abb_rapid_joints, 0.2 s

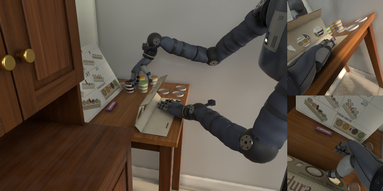R joints 35 30 -24 88 40 -87 34, 581 -239 893, -26 26 -93, 95 -12 -30, 66, tips 15 5 125, 21 86 125, 4 87 126, -12 87 122, -28 89 109. L joints 19 6 -68 81 -5 -22 40, 411 -189 753, 17 -44 -88, -65 62 -44, 29, tips 56 -104 74, 26 -143 97, 4 -152 105, -18 -145 98, -39 -123 85. Torso joints 739. Base. Camera 393 803 1302, 16 -90 -40, -99 -17 -1
T_ROB_R: MoveAbsJ [34.8,30.2,-23.8,88.0,40.1,-86.7,34.0], vmax, fine, tool0;
T_ROB_R: g_MoveTo 66.1;
T_ROB_R: Set_thumb [15.3,5.3,124.7];
T_ROB_R: Set_index [21.1,86.4,125.4];
T_ROB_R: Set_middle [4.0,86.6,125.5];
T_ROB_R: Set_ring [-12.5,87.1,121.6];
T_ROB_R: Set_little [-27.8,89.3,109.2];
T_ROB_L: MoveAbsJ [19.0,6.4,-68.0,81.5,-4.9,-22.0,39.9], vmax, fine, tool0;
T_ROB_L: g_MoveTo 28.8;
T_ROB_L: Set_thumb [55.5,-103.6,74.5];
T_ROB_L: Set_index [26.2,-143.2,96.9];
T_ROB_L: Set_middle [4.1,-151.6,104.5];
T_ROB_L: Set_ring [-18.0,-144.7,98.1];
T_ROB_L: Set_little [-39.1,-122.9,85.1];
Set_torso [739.3];
Set_base [0.0,0.0,0.0];

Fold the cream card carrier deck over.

T_ROB_R: MoveAbsJ [35.0,30.1,-23.8,87.3,39.8,-86.0,33.8], vmax, fine, tool0;
T_ROB_R: g_MoveTo 64.6;
T_ROB_R: Set_thumb [15.2,6.3,124.8];
T_ROB_R: Set_index [20.9,86.2,125.3];
T_ROB_R: Set_middle [4.0,86.5,125.6];
T_ROB_R: Set_ring [-12.5,86.5,121.6];
T_ROB_R: Set_little [-27.7,89.3,109.5];
T_ROB_L: MoveAbsJ [22.6,6.3,-71.4,78.0,2.8,-23.3,40.8], vmax, fine, tool0;
T_ROB_L: g_MoveTo 30.2;
T_ROB_L: Set_index [26.1,-143.1,97.0];
T_ROB_L: Set_middle [5.1,-153.6,99.5];
T_ROB_L: Set_ring [-21.0,-145.7,94.1];
T_ROB_L: Set_little [-42.7,-104.4,100.3];
Set_torso [738.3];
Set_base [-0.1,0.0,0.0];
